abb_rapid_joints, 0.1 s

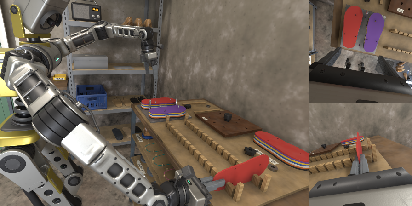R joints 70 64 -122 59 -89 -48 15, 587 -528 50, 100 6 -2, 6 -100 0, 3. L joints 117 15 -109 71 -72 81 -124, 550 69 241, 21 1 -98, 7 -100 0, 110. Torso joints 426. Base. Camera 249 -863 439, 31 88 -35, 95 -31 7
T_ROB_R: MoveAbsJ [70.1,63.8,-122.2,59.0,-88.8,-47.5,14.7], vmax, fine, tool0;
T_ROB_R: g_MoveTo 3.4;
T_ROB_L: MoveAbsJ [116.7,14.9,-109.1,71.3,-71.9,81.3,-123.6], vmax, fine, tool0;
T_ROB_L: g_MoveTo 110.0;
Set_torso [426.3];
Set_base [0.0,0.0,0.0];

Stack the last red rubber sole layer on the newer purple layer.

T_ROB_R: MoveAbsJ [72.1,65.7,-121.8,61.7,-89.6,-45.8,13.8], vmax, fine, tool0;
T_ROB_R: g_MoveTo 0.0;
T_ROB_L: MoveAbsJ [116.7,14.9,-109.1,71.4,-71.9,81.3,-123.5], vmax, fine, tool0;
Set_base [-0.1,0.0,0.0];
